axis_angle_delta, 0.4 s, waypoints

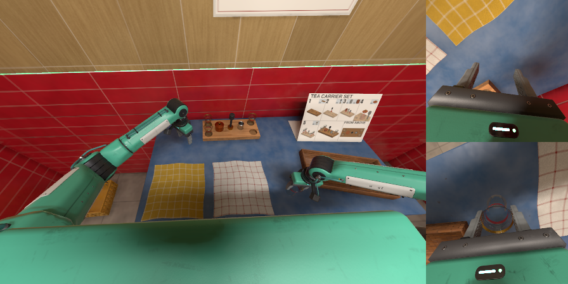R 353 -413 66, 0 1 -100, 13 99 1, 55. L 629 129 137, 1 0 -100, 70 72 1, 72. Base. Camera 130 -5 752, 60 -2 -80, -4 -100 0

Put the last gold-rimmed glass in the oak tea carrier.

right position: 0.1 0.0 1.0; rotation: -0.95 0.32 -0.02 0.4; gripper: 4.4
left position: 0.0 0.0 0.0; rotation: -0.14 0.98 -0.11 0.1
base: 0.0 0.0 0.0
